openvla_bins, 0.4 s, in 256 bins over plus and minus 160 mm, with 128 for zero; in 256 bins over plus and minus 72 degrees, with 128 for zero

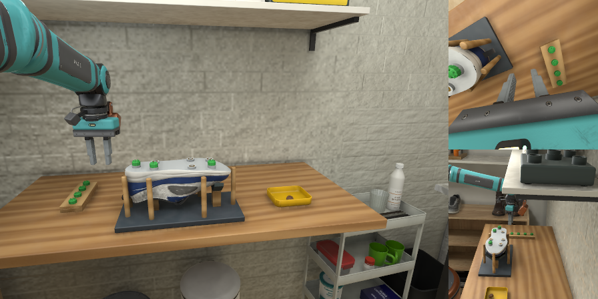R -354 30 792, 0 96 27, -100 0 0, 32. Camera 398, 1 -96 -27

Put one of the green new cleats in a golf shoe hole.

74 172 134 128 127 128 75
